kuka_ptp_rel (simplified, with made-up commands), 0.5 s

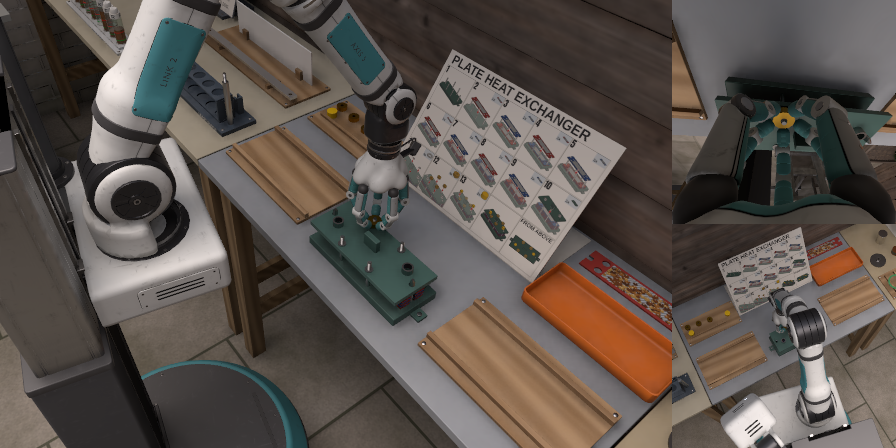R joints -2 22 122 -7 41 131, 477 -9 88, -8 -9 -99, -54 -83 12, 25, tips 0 -21 146, 20 -5 146, 12 17 146, -13 16 147, -20 -6 146. Torso joints 667. Base. Camera 50 -701 886, 31 63 -71, 90 -43 2

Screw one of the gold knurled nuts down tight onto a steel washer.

PTP_REL {A1 -0.12, A2 0.27, A3 -0.34, A4 -0.19, A5 0.47, A6 -56.79}
GRIP(32.3)
SET_thumb({thumb_x 0.0, thumb_y -4.8, thumb_z 0.2})
SET_index({index_x 3.5, index_y -0.7, index_z 0.3})
SET_middle({middle_x 2.3, middle_y 4.0, middle_z 0.6})
SET_ring({ring_x -3.4, ring_y 3.9, ring_z -0.1})
SET_little({little_x -3.2, little_y -1.0, little_z 0.3})
